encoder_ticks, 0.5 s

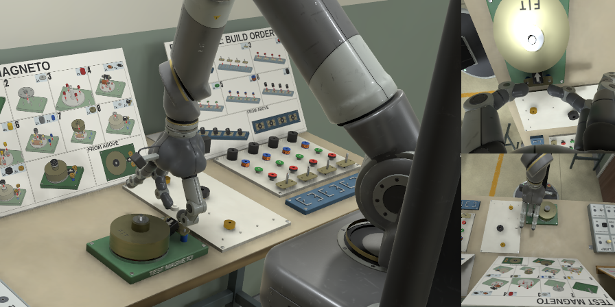R joints -29 37 -37 118 24 39 -31, 541 -33 64, 4 -5 -100, 98 -17 5, 33, tips 0 -29 158, 30 122 160, 0 27 160, -30 124 157. Torso joints 789. Camera -412 871 778, 62 -68 -40, -70 -71 11
1721,2472,1632,3387,2326,2489,1694,33,0,-29,158,30,122,160,0,27,160,-30,124,157,789

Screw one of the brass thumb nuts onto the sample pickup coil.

1726,2531,1531,3383,2428,2552,1979,33,0,-28,158,30,125,157,0,27,160,-30,124,158,789
